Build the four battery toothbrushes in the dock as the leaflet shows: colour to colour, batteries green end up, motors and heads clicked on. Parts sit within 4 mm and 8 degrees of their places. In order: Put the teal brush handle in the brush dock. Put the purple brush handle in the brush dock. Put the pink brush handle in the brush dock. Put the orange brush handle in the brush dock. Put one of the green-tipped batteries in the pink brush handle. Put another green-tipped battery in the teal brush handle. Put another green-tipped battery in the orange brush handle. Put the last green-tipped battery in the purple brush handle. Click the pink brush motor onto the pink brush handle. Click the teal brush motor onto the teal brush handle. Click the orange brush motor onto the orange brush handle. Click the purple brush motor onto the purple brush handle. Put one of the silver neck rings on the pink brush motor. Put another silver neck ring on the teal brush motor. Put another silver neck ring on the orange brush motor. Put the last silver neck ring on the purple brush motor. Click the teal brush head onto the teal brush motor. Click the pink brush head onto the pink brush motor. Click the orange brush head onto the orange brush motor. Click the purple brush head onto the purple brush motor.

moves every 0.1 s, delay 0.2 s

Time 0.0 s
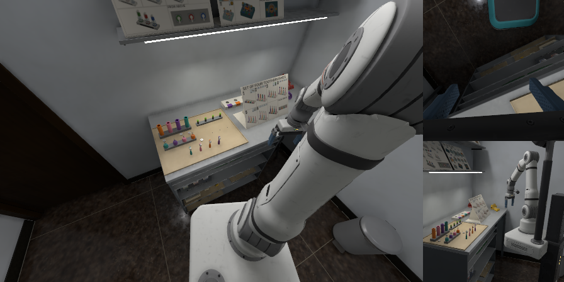C550 R583627348501600500400501494110e545515282

hold
B500500498
B500500492
B500500482
B500500469
R501500500 B500500457
B500500446
B500499435
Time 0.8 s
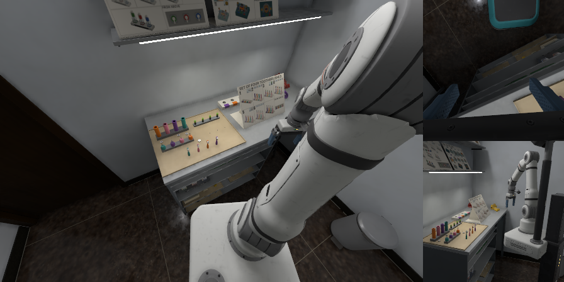C550 R583627348501600500400501494110e545515282

B500499426
R501500499 B500499415
R501500499 B500499406
B501498398
B500498391
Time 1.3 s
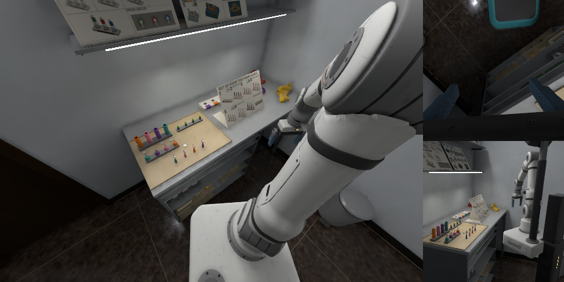C550 R583627348501600501400501494110e545515282

R500500500500501500500 B499498384
B500496380
B502493380
B499496383
B497498385
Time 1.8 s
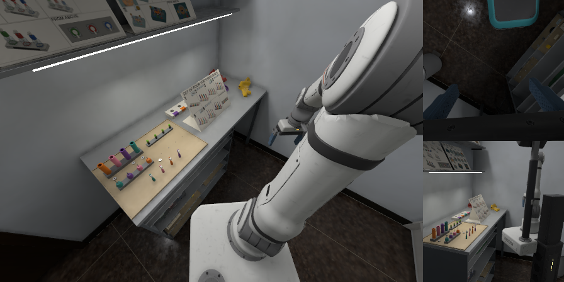C551 R583627348500600501400500495110e544515281

B501491396
B501490403
B497495409
B499492409
B500487422
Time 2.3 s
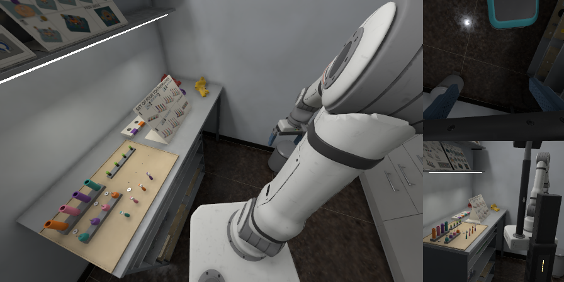C550 R583627348500600500400500495110e545515282

B497491430
B496492433
R495496495 B498488443
B497487452
B496489458
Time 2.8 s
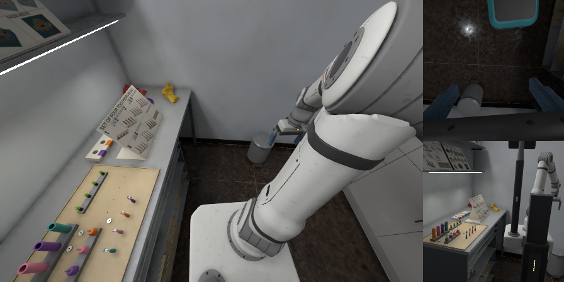C550 R584626348501600501400501495110e546515282

B497488465
R499500500500499500500 B498486476
B499487485
R498500500 B503487490
B511486494
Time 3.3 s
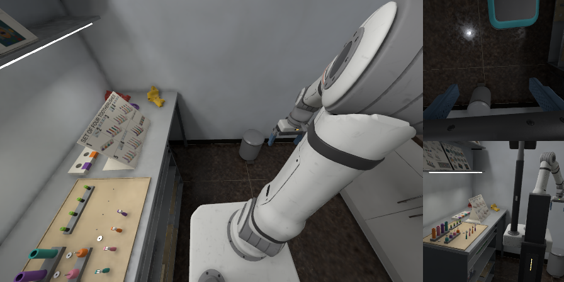C551 R583627348500600500400500494110e545515281

B520486501
B528488512
B534489517
B539490517
R501500501 B544491517
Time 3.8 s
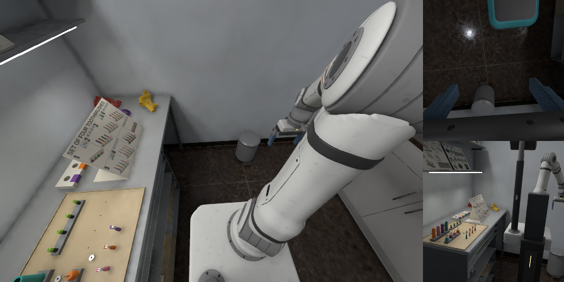C550 R583627348500600501400500494110e545515282

B547492518
B549492518
B550493518
B548494518
B546494518
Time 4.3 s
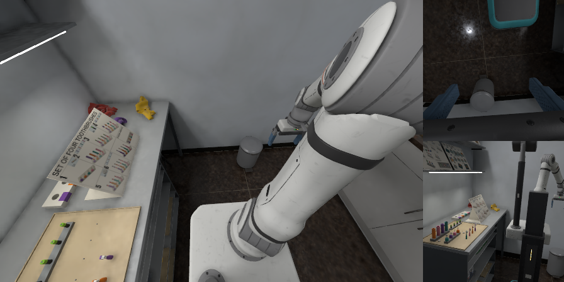C550 R583627348500600500400500494110e545515282

B542495518
B537495518
B531496518
B524496518
B516496518
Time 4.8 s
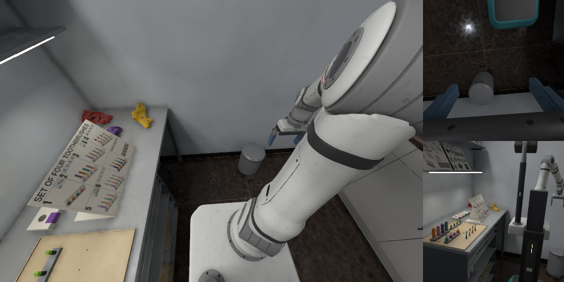C551 R583627348500600500400500494110e545515282

B508496518
B503496517
B502497518
B503497522
B505497530
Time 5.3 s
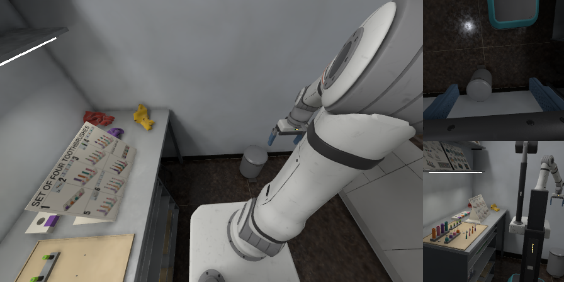C550 R583627349500600501400500494110e545515282

R499500500 B506497539
B508498549
R499500501 B510498558
B512499569
B513499578
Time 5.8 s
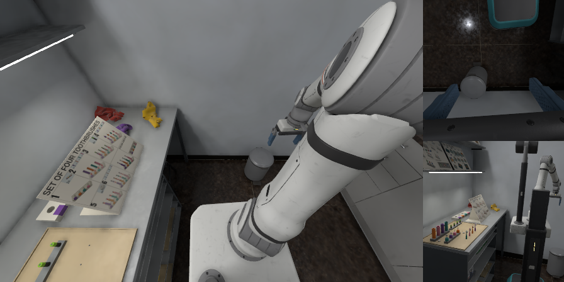C550 R583627349500600501400500494110e545515282

B515500589
R499500500 B517501598
B518501605
B518501613
R501499499500499500500 B520503618
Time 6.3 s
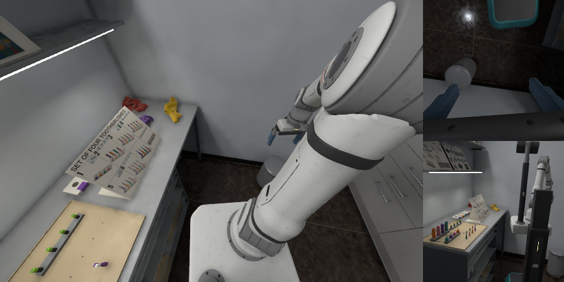C551 R583627348500600500400500494110e545515282

B522506623
B520504623
B519503625
B524510615
R494501504 B525510606
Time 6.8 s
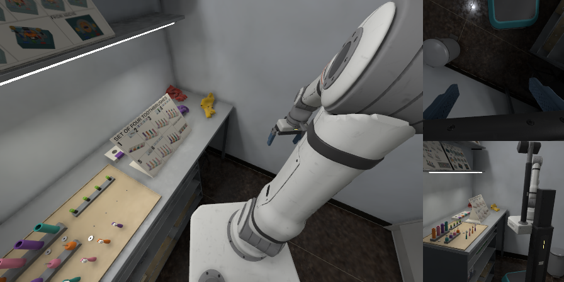C550 R582627349500600501400500493110e543516284

B520503597
B521507600
B525514585
B520507572
B518505575
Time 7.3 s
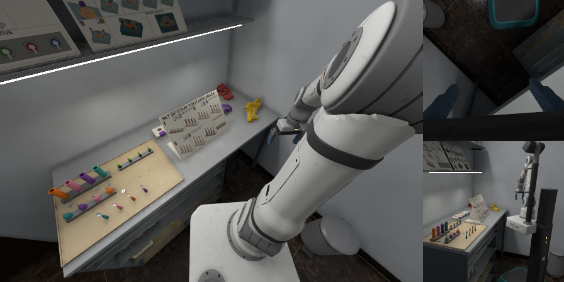C551 R583627348501600500400501493110e547515281

R509498493 B519511569
B518512566
B514508566
R509499493501501501500 B514511566
B514516554
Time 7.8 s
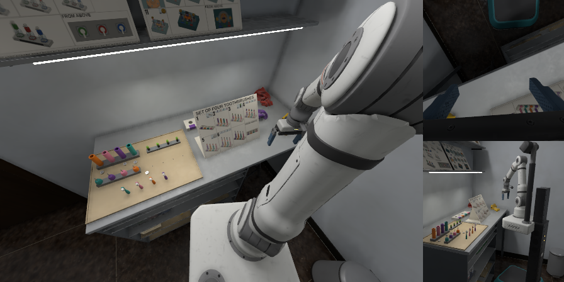C550 R582627349501600500400501493110e545515282

B510513552
B508513552
B508517543
B507517536
B504516533
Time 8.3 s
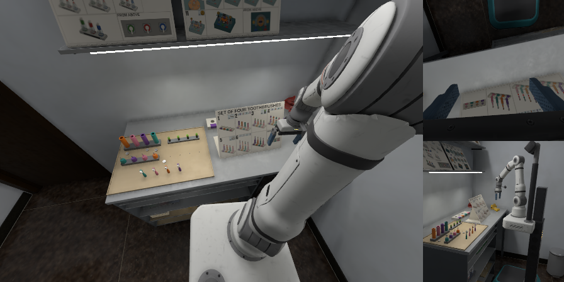C550 R582627349500600501400500494110e544515283

B504517528
R501500499 B503519521
B501518515
hold
hold
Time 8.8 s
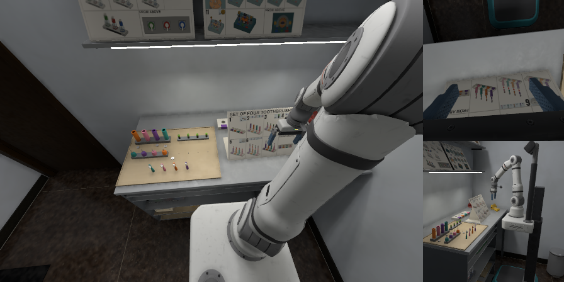C551 R583627348501600500400501494110e546515281

hold
hold
hold
hold
hold
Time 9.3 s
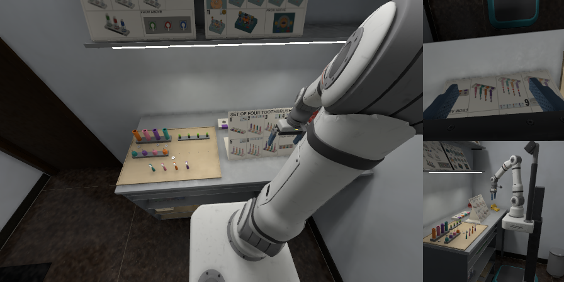C550 R583627348500600500400500494110e545515282

hold
hold
hold
R498487501500499500500 B500500500
R494475502499496501500
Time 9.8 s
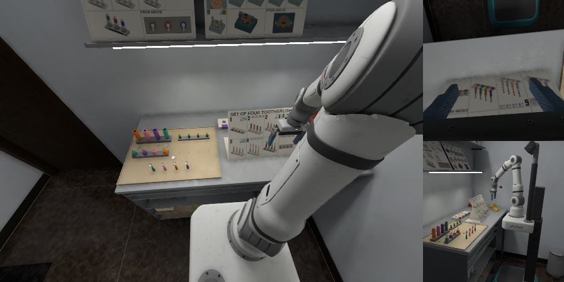C550 R583627348500600500400500494110e545515282

R484471505499488500500
R474474509498480500497
R466484513497474499500
R463494515497471499495
R461500515497470499500
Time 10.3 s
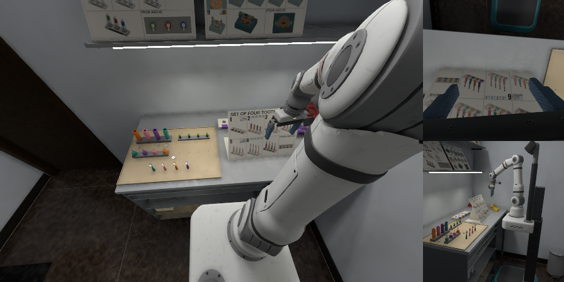C550 R572614353501600498406501466108e540514277

R461502514497470499500
R461503515497470498500
R461503515498470498497
R461503516498470498500
R461502516498471498500
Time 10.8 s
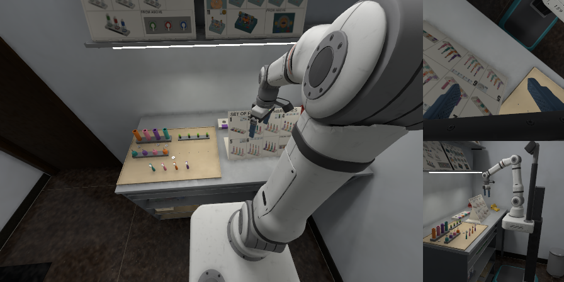C551 R551615361508600494439500421102e538515282

R460503516499471498500
R459503517499470497496
R459502517500470497500
R458502518500471497500
R457503518500471497500
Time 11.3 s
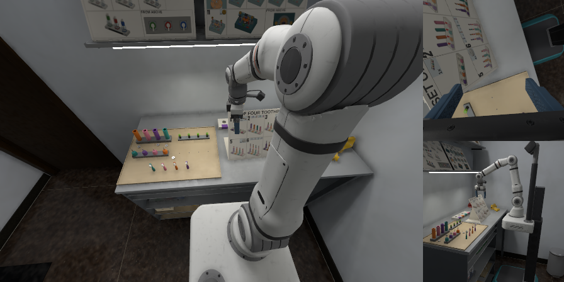C550 R529617370516599498492500400098e532517290

R456503519501470497496
R455503520502470497500
R455503520502470497500
R453503520502470497500
R452503521502471498496
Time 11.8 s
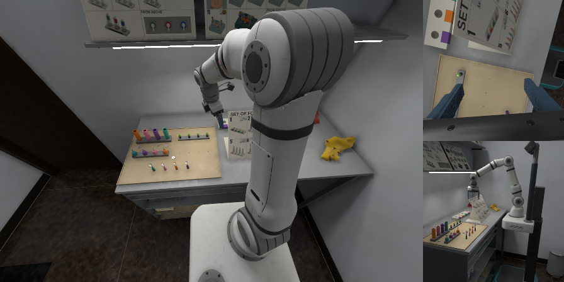C550 R505618381521597511547500412094e523520298

R451503521503471498500
R450503522504470498497
R448503522504470498500
R447503522504471499500
R447503522504471499500
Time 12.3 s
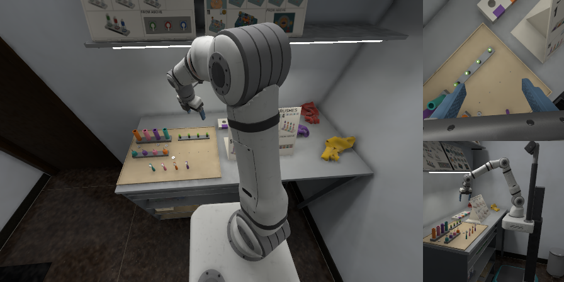C550 R477620393516595527587499450087e512525306

R447503522505471500496
R446504522505471501500
R446506522505472501500
R449514521505474501500
R454523518504476501497
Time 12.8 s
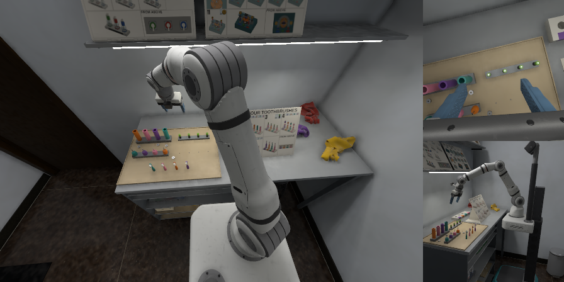C550 R448622405499592539600499503083e500533314

R465535514503482502500
R477542510502488502500
R488538505501494501500
R496527502501498501500
R500514500
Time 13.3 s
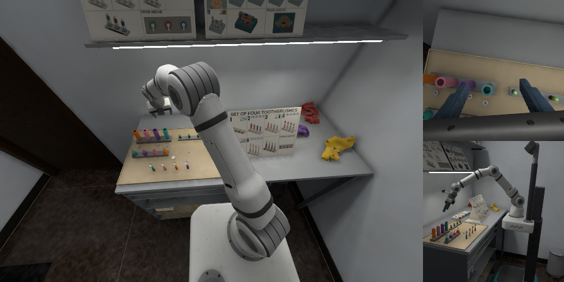C551 R431640412487590541595499532080e490545323

hold
hold
hold
R498506498500500500488
R495512495500500500474
R494516493
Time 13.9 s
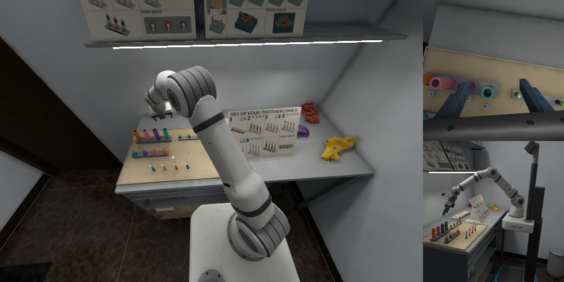C550 R430644412486590541595500532080e489547324

R494518493500500500477
R495522494
R497528495
R498530498
R499529499
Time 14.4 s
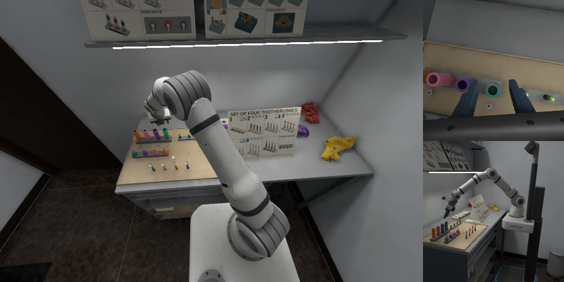C550 R427654409486590541595500532046e485551325

R500522500
R500515499
R501506500
hold
R500500500
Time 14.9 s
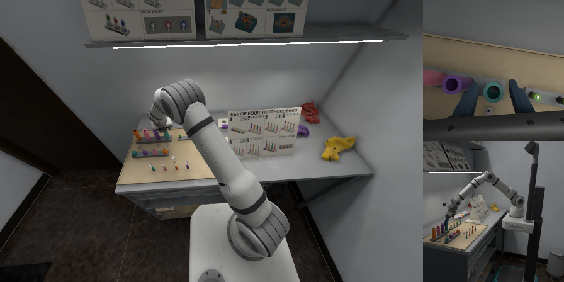C550 R427666408486590541595500532046e482556328

R500500499500500500460
R500500499500500500460
R500500500500500500460
R500500500500500500460
R500500500500500500466
hold
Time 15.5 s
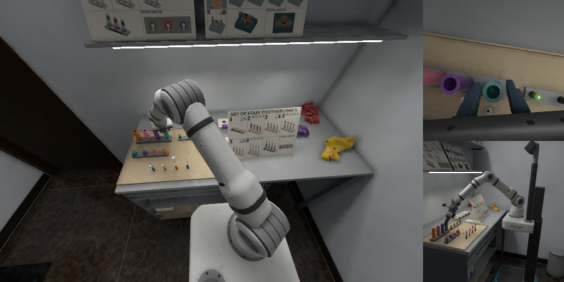C550 R427667408486590541595500532029e482556328

hold
hold
R500490500
R500480501
R502473501501500500500
R505471502501501500500
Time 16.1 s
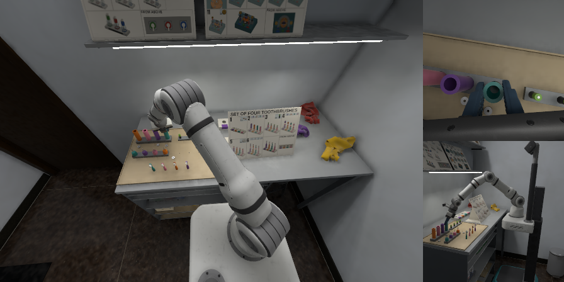C551 R427664408486590541595500532027e483554327

R514477507500504500500
R525484514500507500500
R537492520500510500500
R546497523500512500500
R550500524500514500500
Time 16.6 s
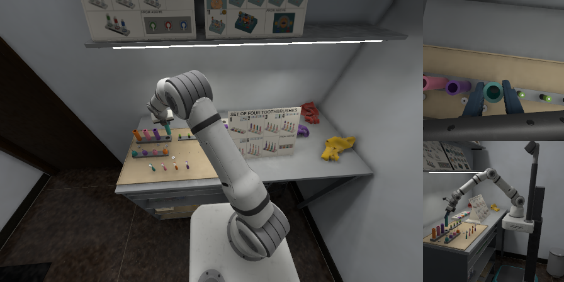C550 R435652413489590543597500525027e490548326

R551500524500514500500
R552500522500514499500
R552499521500514499500
R552499520500514500500
R553499520500514500500
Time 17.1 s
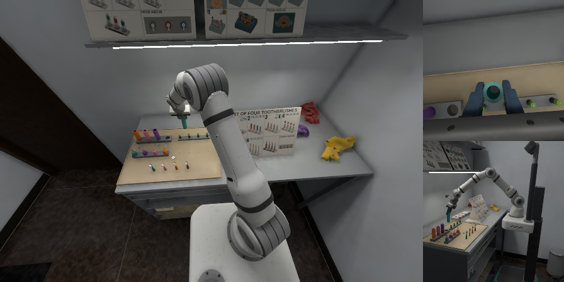C550 R463652425500590544600500500027e500548332

R553500518500514499500
R553500517500514499500
R553499516500514500500
R554499515500514500500
R554499514500514500500
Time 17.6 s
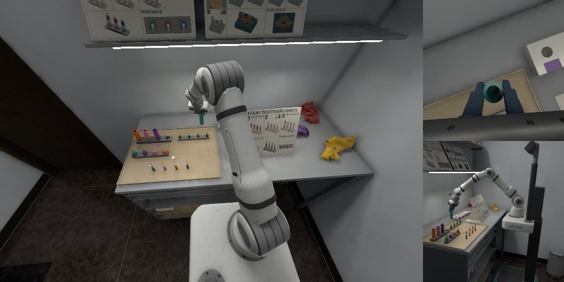C550 R492652435511590542596500474027e512548338

R554500513500514499500
R554500512500514499500
R555500511501514500500
R555499509501514500500
R555499509500514500500
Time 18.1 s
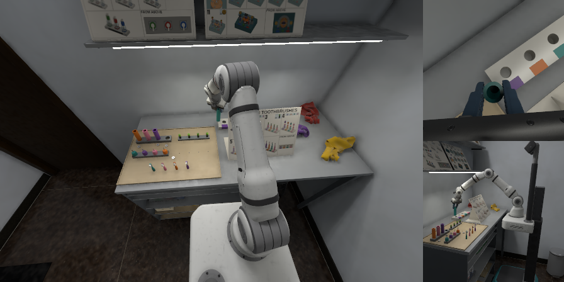C551 R522652442522590537586500449027e523551343

R555500508500514500500
R555500507500513499500
R554499506500513499500
R550499505500513500500
R540499503500510500500
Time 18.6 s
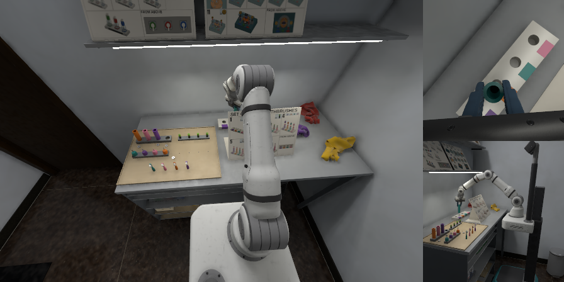C550 R552652446531590530570500429027e536555348

R527500501500506499500
R513499501500503499500
R504499500
hold
hold
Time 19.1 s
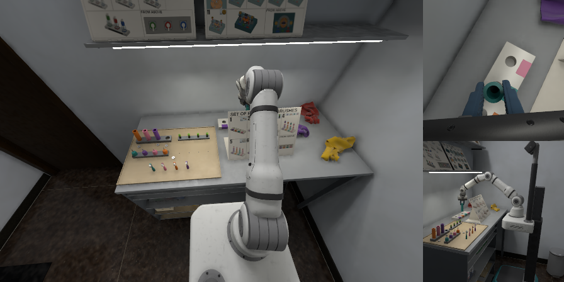C550 R568652448535590526560500420027e541558349

hold
hold
R500508498
R499516497
R499518498
R499516498
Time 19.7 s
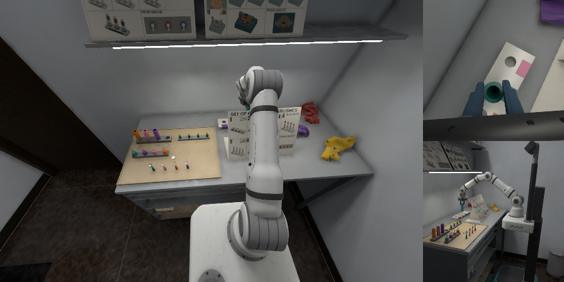C550 R568654447535590526560500420027e541559350

R500515499
R500515500
R500515500
R500512500
R500506499
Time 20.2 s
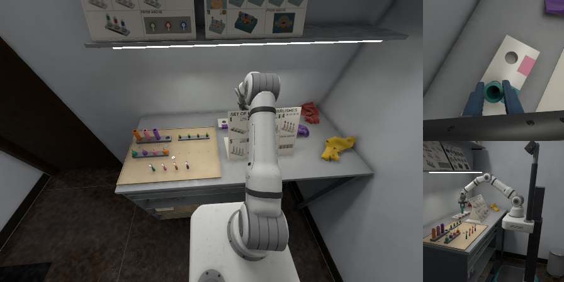C551 R567664447535590526560500420027e541563353

R500502499
hold
hold
R500500500500500500519
hold
hold
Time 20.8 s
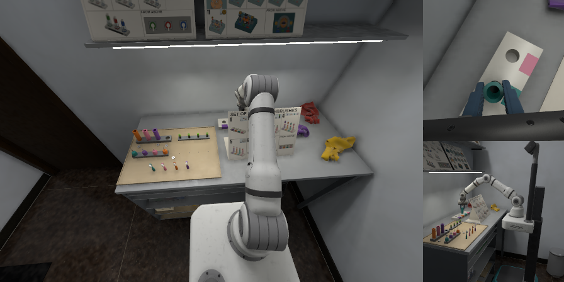C550 R567666447535590526560500420027e541564353

hold
hold
hold
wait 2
R500488499
R499476499
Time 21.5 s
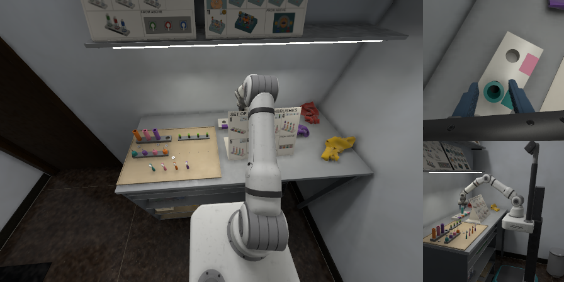C551 R567666446535590526560500420046e541564353

R493469498500498500500
R485470496500496500500
R471480493500493500500
R458491489500490500500
R450498487500488500500
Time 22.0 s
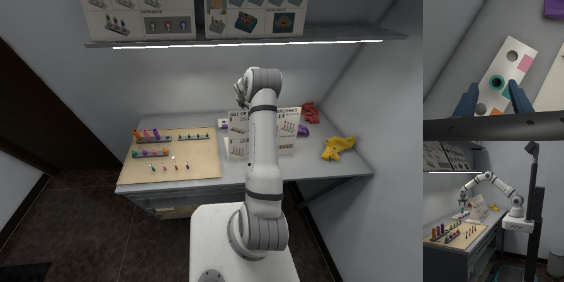C550 R560653445533590528565500424046e538555347

R448500487500488500500
R448501487500487501500
R448501487500487501500
R448501487500487500500
R448501486500486500500
